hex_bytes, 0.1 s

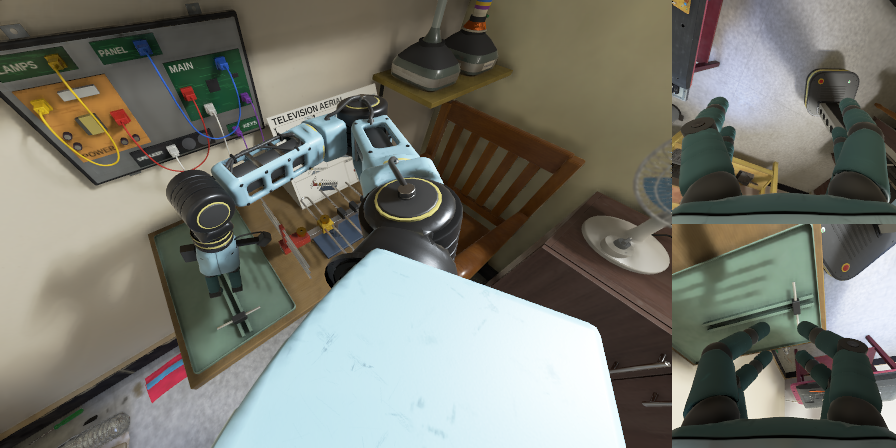R -224 456 214, -17 98 -6, 35 1 -94, 27, tips 18 -22 131, 19 22 131, -19 21 131, -19 -21 131. L -409 306 -374, 0 100 0, 41 0 91, 112, tips 19 66 131, 19 -66 131, -19 -66 131, -19 66 131. Base. Head -66 52. Camera 1417, 0 79 62, 100 0 0

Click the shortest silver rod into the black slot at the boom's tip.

7C58398FB7F17FC7B8C118008008008008008008008008008008008008017FC802800800800000800800800800800800800800800800800800800800800800800
